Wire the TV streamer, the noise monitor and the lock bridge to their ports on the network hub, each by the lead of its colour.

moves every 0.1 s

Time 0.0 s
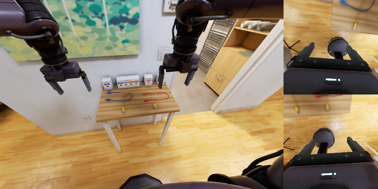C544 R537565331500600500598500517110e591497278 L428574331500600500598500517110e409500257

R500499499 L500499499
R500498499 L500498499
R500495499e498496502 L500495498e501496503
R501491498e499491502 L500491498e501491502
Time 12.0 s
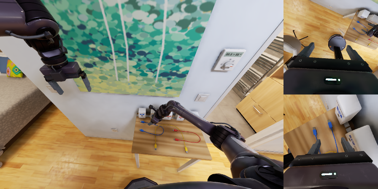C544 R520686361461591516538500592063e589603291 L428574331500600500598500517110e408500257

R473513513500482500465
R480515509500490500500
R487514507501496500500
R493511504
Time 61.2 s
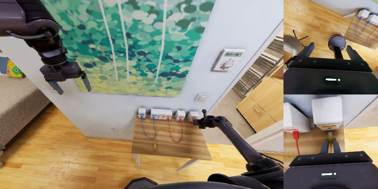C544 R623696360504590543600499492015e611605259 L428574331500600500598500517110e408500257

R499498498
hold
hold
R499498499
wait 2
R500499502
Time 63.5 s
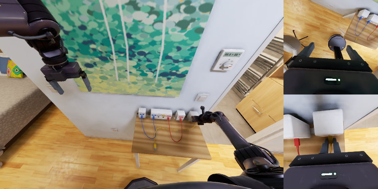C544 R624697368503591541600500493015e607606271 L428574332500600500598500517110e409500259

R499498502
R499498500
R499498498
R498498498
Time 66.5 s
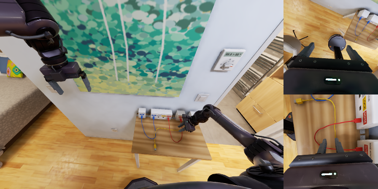C544 R579689342458591501502500600028e613597272 L428574331500600500598500517110e408500257

R466498483500466500500
R466499483500465500500
R466499483500465500500e481495531
R465498483500465500500e482489533
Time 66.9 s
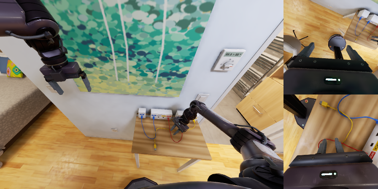C544 R564689335463590479451500587028e606597283 L428574331500600500598500517110e408500257

R466498484500465500500e479489532
R466499482500465500500e475490532
R467499482500466499500e472489531
R466499482500466499500e469489530
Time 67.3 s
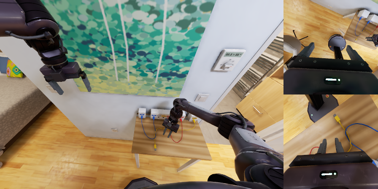C544 R549688328479591463413500550028e597592295 L428574331500600500598500517110e408500257

R467500482500466500500e465489529
R468503483500469500500e463490525
R470506484500474500500e462493521
R475509485500482499500e466497515
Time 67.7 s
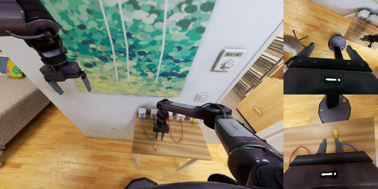C544 R536690322496591458400500508028e583587306 L428574331500600500598500517110e409500257

R480511488500490500500e473500509
R487510492e482501505
R493507495e488501503
R497504497e492499502
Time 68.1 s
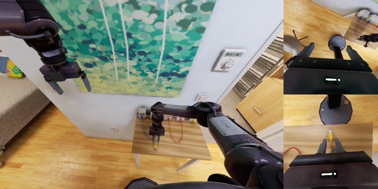C544 R530694319499590457400500503028e575587309 L428574331500600500598500517110e409500257

Re494498502
hold
hold
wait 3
R501500499
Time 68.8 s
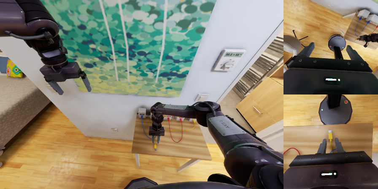C544 R530695319498590457400500503028e575587309 L428574331500600500598500517110e408500257

hold
hold
hold
R501505494
R501512490501500499500
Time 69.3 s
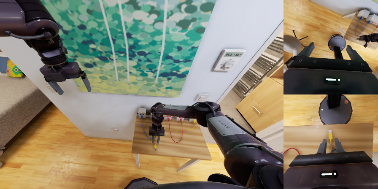C544 R530696318498590457400500503028e575587309 L428574331500600500598500517110e409500257

R502517490
R501518493
R501515496
R501511498
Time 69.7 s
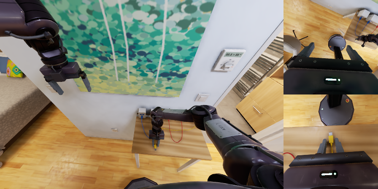C544 R531704316499591458400501503028e572591307 L428574331500600500598500517110e408500257

R500505499
hold
hold
R501499499500501500472
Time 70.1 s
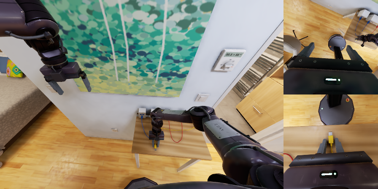C544 R531705316499591458400500503028e572592307 L428574331500600500598500517110e409500257

hold
R500499499500500500500
hold
hold
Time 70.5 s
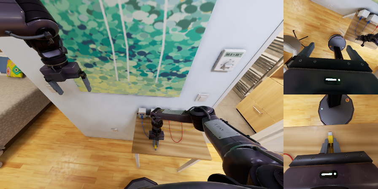C544 R531705316499591458400501503015e571592307 L428574331500600500598500517110e409500257

hold
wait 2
R501491498
R501481499
R502470501500504500500
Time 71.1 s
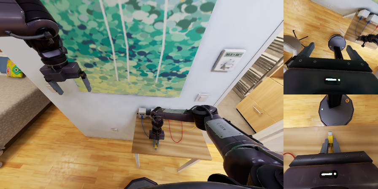C544 R531701316499591458400500503015e574590308 L428574331500600500598500517110e409500257

R503465503500510500500
R506472508500520500500
R508483512500530500500
R509492513499534501500
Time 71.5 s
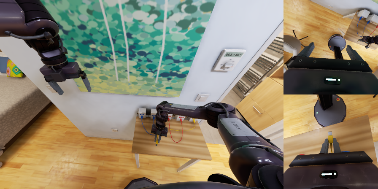C544 R533690319487591461405501532015e587585305 L428574331500600500598500517110e409500257

R509497514500535501500
R509500514500535500500
R509500515500535500500
R508499514500535500500
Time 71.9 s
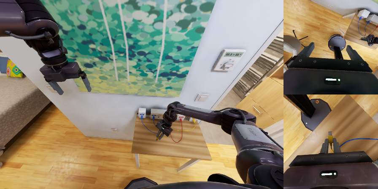C544 R537689326468591472435501576015e599586297 L428574331500600500598500517110e408500257

R508499514501535500500
R508499514501535500500e520499482
R509499514500535501500e517499484
R508500515500535501500
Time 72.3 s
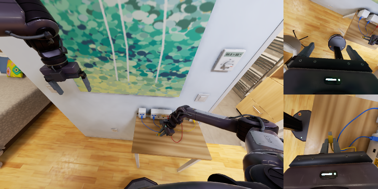C544 R540689333459591493484500599015e609586288 L428574331500600500598500517110e408500257

R508500515500535500500
R508499514500535500500
R508499514500535500500
R508499514500535500500
